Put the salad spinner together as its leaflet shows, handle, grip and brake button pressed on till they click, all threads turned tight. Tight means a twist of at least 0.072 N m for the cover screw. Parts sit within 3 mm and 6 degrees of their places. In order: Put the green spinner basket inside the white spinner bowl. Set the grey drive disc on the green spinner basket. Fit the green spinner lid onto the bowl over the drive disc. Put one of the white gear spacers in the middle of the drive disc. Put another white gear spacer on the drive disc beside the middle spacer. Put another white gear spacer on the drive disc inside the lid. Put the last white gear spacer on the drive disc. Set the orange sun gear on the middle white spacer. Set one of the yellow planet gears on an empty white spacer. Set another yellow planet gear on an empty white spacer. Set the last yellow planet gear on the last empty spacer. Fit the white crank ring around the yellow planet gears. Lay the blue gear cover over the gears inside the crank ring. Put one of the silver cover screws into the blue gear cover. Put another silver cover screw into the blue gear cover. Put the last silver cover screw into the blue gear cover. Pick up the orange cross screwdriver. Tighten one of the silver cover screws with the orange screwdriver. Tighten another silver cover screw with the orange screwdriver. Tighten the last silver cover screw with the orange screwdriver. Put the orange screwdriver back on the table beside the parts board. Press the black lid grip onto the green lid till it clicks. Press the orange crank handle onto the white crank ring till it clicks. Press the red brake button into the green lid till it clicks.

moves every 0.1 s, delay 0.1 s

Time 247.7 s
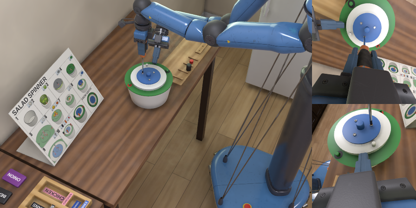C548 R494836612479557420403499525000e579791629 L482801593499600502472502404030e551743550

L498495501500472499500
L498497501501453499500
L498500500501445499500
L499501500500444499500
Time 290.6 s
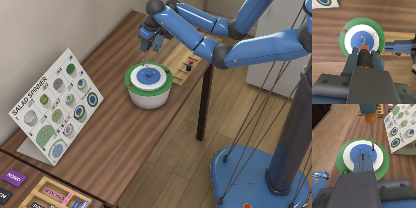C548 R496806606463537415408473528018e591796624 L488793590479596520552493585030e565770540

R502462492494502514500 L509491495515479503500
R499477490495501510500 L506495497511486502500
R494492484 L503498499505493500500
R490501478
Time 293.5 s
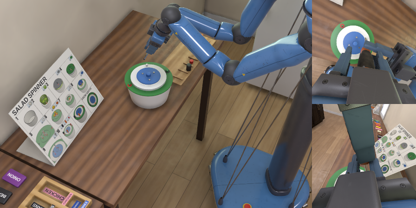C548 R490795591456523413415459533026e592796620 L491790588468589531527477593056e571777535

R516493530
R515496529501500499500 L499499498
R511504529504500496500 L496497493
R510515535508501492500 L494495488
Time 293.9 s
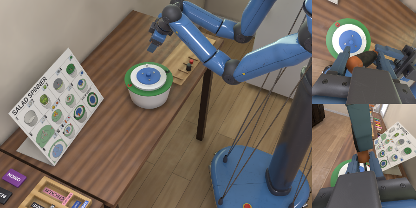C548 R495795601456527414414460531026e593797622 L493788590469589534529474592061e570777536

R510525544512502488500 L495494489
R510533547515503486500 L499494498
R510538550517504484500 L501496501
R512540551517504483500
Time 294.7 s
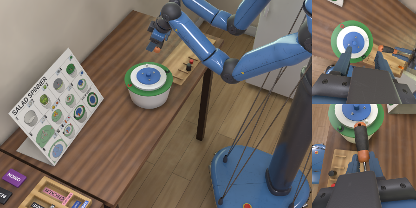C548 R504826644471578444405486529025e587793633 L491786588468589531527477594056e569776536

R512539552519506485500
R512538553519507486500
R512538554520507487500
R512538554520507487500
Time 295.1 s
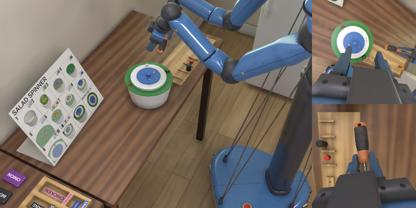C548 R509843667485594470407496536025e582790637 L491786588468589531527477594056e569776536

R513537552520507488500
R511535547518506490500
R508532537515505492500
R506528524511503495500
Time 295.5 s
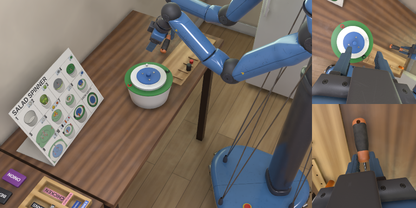C548 R514858687498600495410501545026e577787642 L491786588468589531527477594056e569776536

R503520511
R501514503
R500513500501500499500
R500511498
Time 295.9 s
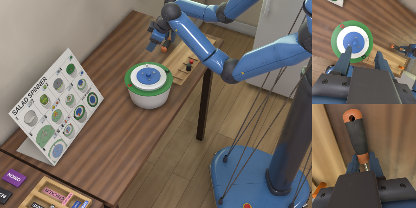C548 R515865690500600500411500546026e576785644 L492786588468589531527477594056e569776536

R500506498
hold
L499500500
hold
R500503498500500500521
hold
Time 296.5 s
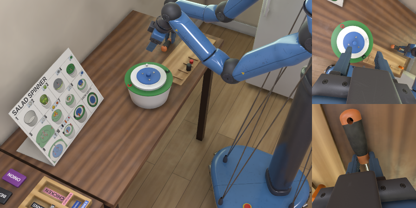C548 R514866690500600500411500546025e575785644 L491786588468589531527477594056e569776536

hold
hold
hold
hold
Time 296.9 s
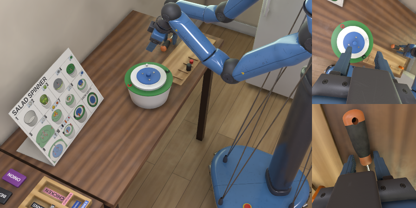C548 R514867690500600500411500546047e575785643 L491786588468589531527477594056e569776536

R500491500
R501474500
R501467496
R500474490
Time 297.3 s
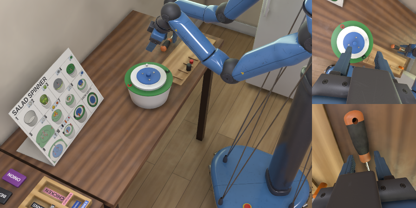C548 R514860690500600500411500546047e578787641 L491786588468589531527477594056e569776536

R500480482
R500479474
R501480472
R501484476
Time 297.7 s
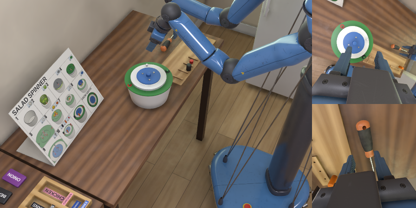C548 R514850681500600501411499546047e582791635 L491786588468589531527477594056e569776536

R501489484
R501495493
hold
hold
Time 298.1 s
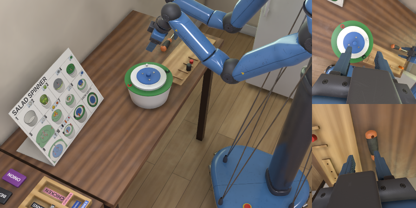C548 R515846675500600501411500546047e583792633 L491786588468589531527477594056e569776536

hold
B501502497
B503508488
B507518475
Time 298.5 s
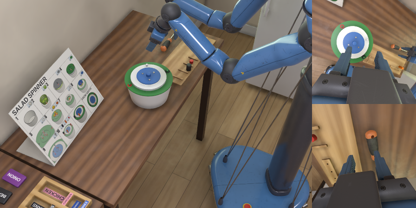C548 R516846676500600500411500546047e584792633 L491786588468589531528477593056e568776536

B511528462
B514536450
B517542440
B520547433
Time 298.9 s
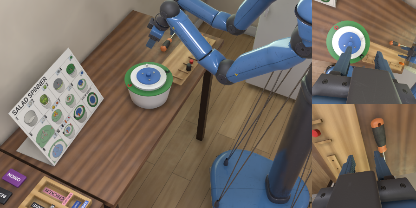C548 R527847678500600500418500557047e589792625 L492786594472589535540477589056e560776531

R499500499 B521549428
B522550426
B522549428
B520546433
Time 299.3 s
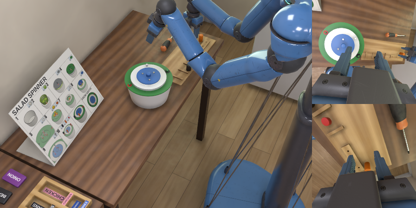C548 R546846676500600500433500574047e596792612 L494786603481589540558477578056e547776527

B518541439
B515536448
B511528459
B507519471
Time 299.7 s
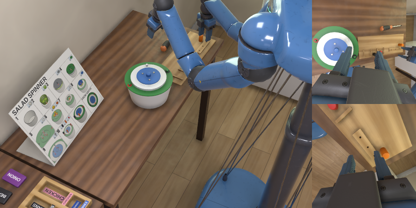C548 R560846673500600500445500584047e598792603 L496786609488589543570477568056e538776526

B503509485
hold
hold
hold
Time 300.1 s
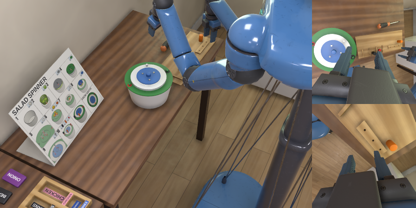C548 R565846672500600500450500587047e599792600 L497786612490589544573477564056e535776526

hold
hold
R498499497500501500492 B500500500
R492501490500506500500
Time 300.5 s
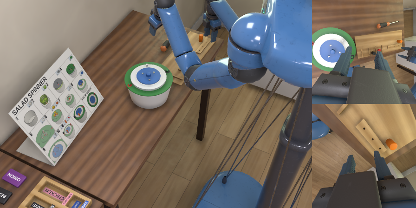C548 R565846673500600500450500587047e599792600 L498786612490589544573477564056e535776526

R485503481500513500500
R478504469500521500500
R470504460500527500500
R466505454500530500500
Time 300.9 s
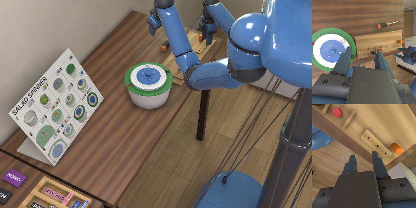C548 R557848662500600500473500596039e599794592 L498786612490589543573477564056e535776526

R464505452500532500500
R466505455499531501500
R469505460499528501500
R476504469499522500500
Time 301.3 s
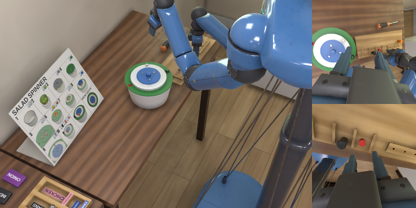C548 R542850642500600500518500598039e598796584 L498786612490589544573477564056e535776526

R483502478500515500500
R491501489500508501500
hold
hold
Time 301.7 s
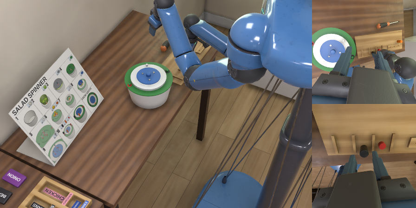C548 R536851634500600501537499593039e597796582 L498786612490589544573477564056e535776526

hold
R500509500
R500519501
R501524500
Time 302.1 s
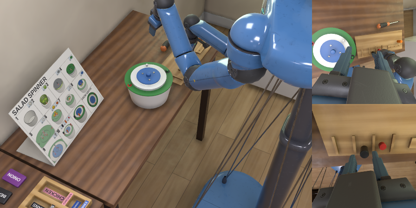C548 R536854634500600500537500593039e597796582 L498786612490589544573477564056e535776526

R500522500
R500513500
R500504500
R500500500500500500500
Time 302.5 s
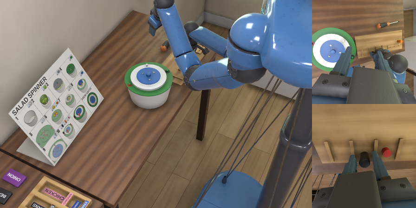C548 R536862634500600500537500593039e597796582 L498786612490589544573477564056e535776526

R501499499500500500462
R500499500
R500500500
hold
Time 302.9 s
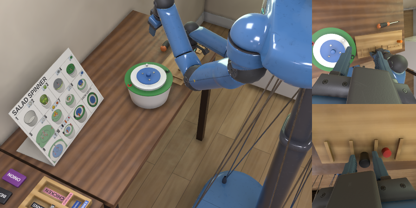C548 R536862634500600500537500593039e597796582 L498786612490589544573477564056e535776526

hold
hold
hold
hold
R500492500 L499511492503501504460
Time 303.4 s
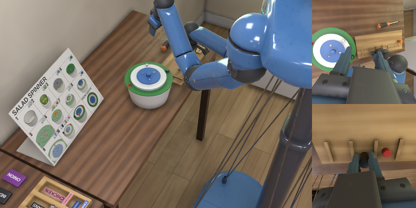C548 R536862634500600500537500593023e597796582 L498786612490589544573477564056e535776526

R499484499 L497525483506502508460
R492474491 L496538474509502512460
R484466481 L495544469512502516500
R476462471 L494549465513502518500
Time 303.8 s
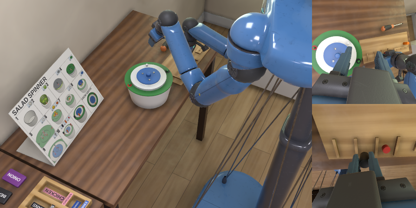C548 R534853632500600500537500593023e597796582 L497799604479582553578482560052e541786514

R470461465 L494550464512503518460
R467461463 L494548465511502518470
R466463463 L494545469511501517500
R467467464500500502500 L496536475509501514500
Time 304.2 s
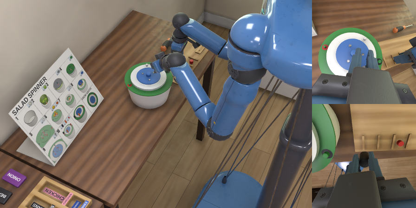C548 R519834614500600501537499593023e589795580 L494823587459561568584495554016e559799480

R469473467500500503500 L498525482507501510500
R477486475 L499512491
R486497483499500499500 L499504498
R493502492
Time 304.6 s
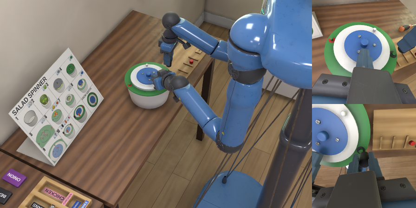C548 R509827603498600501537500593023e583793578 L493830582455553572585500553000e563800473

L500500501
hold
hold
hold
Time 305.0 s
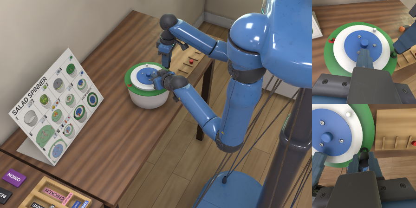C548 R508827602499600500537500593023e582792578 L493830582455553572584500553000e563800473

hold
hold
L501499499
hold
hold
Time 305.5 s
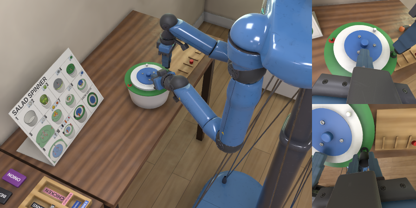C548 R508827602499600501537500593023e582792578 L493830582455553572584500554000e563800473

hold
R500506500500500499500 L500502500
R499513500 L499505501
R499516500499500499500 L499509501
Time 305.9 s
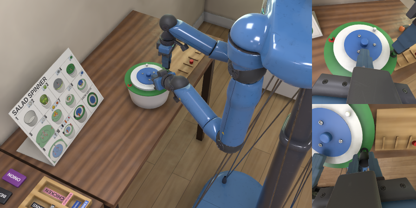C548 R508830602500600500537500593023e582792578 L493831582455553572584500553000e563800473

R500516500 L500512500
R500513500 L501508500
R500510500 L501508498499500500500
R500511500
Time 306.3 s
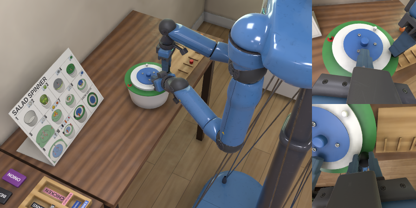C548 R508835602500600500537500593023e582792578 L493832582454552572584500554000e563799473

R499515500
R499518500
R500521500
R500519500
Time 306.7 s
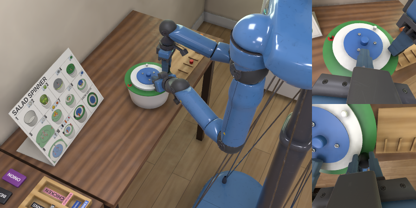C548 R508836602499600500537500593024e582792578 L494832582454551572584500554000e563799473

hold
R500518500500500499500
hold
R500517500
R500513500
R500509500
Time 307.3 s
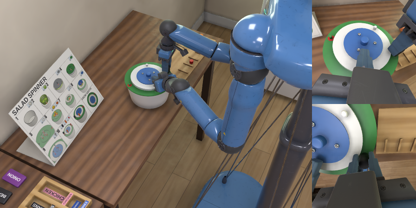C548 R508836602499600500537500593023e582793578 L494832582454551572584500554000e563800473

R500504500
R500500500
R500498500
R500497500
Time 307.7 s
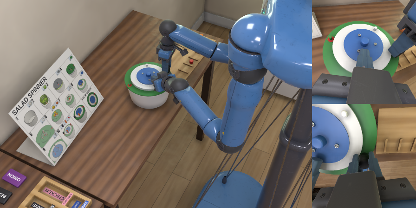C548 R508836602499600500537500593023e583793577 L493832582454551573584500554000e563800473

R499496500
hold
hold
hold
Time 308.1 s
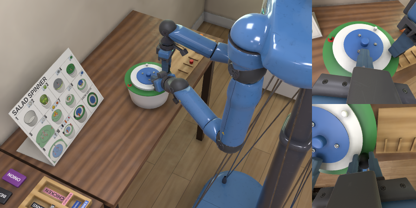C548 R508835602500600500537500593023e583793577 L493832582454551573584500554000e563800473

R500497500499500500510
R500497500499500500509
hold
hold
hold
